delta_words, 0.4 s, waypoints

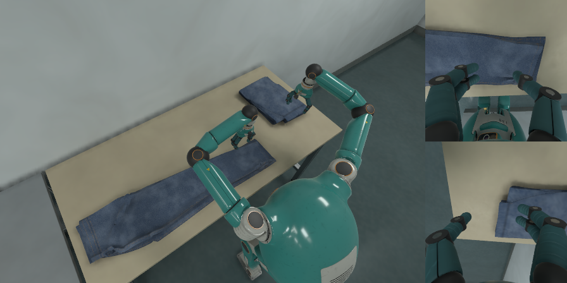R 484 974 896, -2 100 0, -71 -2 70, 80, tips 0 -53 146, 12 45 147, -12 43 146. L 182 1039 691, -1 100 -1, 88 1 48, 59, tips 0 38 145, 12 -38 146, -12 -38 147. Base. Camera 1195, 2 83 56, 100 -3 0

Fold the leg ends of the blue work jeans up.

R left 21 down 21 near 39 ccw 17 close 17t500509500i500493500m500495500 L right 21 down 8 away 21 ccw 2t500500500i500500500m500500500 B500500500
